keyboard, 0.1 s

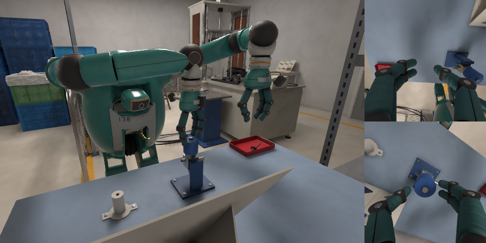R 23 244 559, 0 100 0, 53 0 85, 56, tips 0 -38 146, 12 34 147, -12 35 147. L 222 187 579, -1 100 0, -89 0 -46, 34, tips 0 26 145, 12 -25 146, -12 -25 147. Base. Camera 424, 0 33 94, 100 1 0

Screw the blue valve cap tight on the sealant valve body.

R> a10 r14 s1 z9 thumb 0 2 0 L> x1
